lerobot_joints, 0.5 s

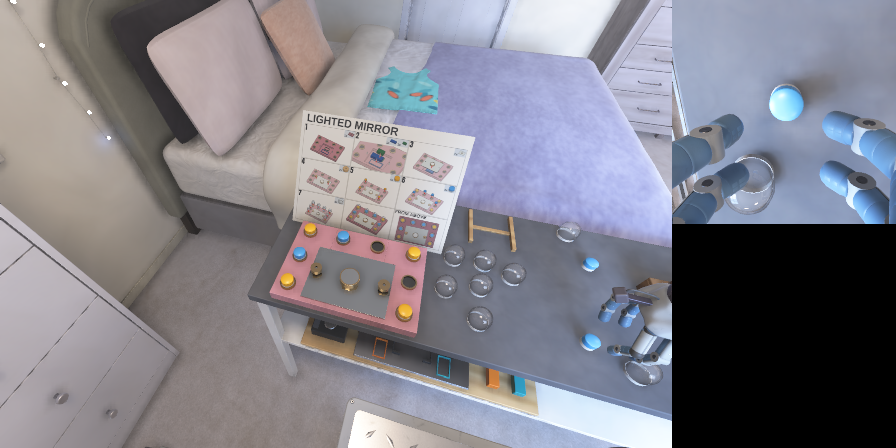R joints 36 42 122 1 16 -36, 612 -265 73, 0 0 -100, 100 -1 0, 50, tips 18 -33 146, 18 33 147, -18 32 146, -18 -33 146. Torso joints 485. Base. Camera 246 211 672, 62 18 -76, 28 -96 0
{"j1.pos": 35.8, "j2.pos": 41.8, "j3.pos": 122.2, "j4.pos": 1.1, "j5.pos": 16.0, "j6.pos": -36.3, "grip.pos": 40, "thumb_x.pos": 18.2, "thumb_y.pos": -33.2, "thumb_z.pos": 146.4, "index_x.pos": 18.4, "index_y.pos": 32.8, "index_z.pos": 146.7, "middle_x.pos": -18.4, "middle_y.pos": 32.4, "middle_z.pos": 146.3, "ring_x.pos": -18.4, "ring_y.pos": -32.6, "ring_z.pos": 146.5, "t1.pos": 485.3, "forward.pos": 0.0, "left.pos": 0.0, "turn_left.pos": 0.0}

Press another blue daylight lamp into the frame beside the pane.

{"j1.pos": 35.5, "j2.pos": 45.9, "j3.pos": 121.2, "j4.pos": 0.3, "j5.pos": 12.7, "j6.pos": -35.2, "grip.pos": 34, "thumb_x.pos": 18.2, "thumb_y.pos": -28.2, "thumb_z.pos": 146.4, "index_x.pos": 18.4, "index_y.pos": 27.8, "index_z.pos": 146.7, "middle_x.pos": -18.4, "middle_y.pos": 27.4, "middle_z.pos": 146.3, "ring_x.pos": -18.4, "ring_y.pos": -27.6, "ring_z.pos": 146.4, "t1.pos": 485.2, "forward.pos": 0.0, "left.pos": -0.1, "turn_left.pos": 0.0}
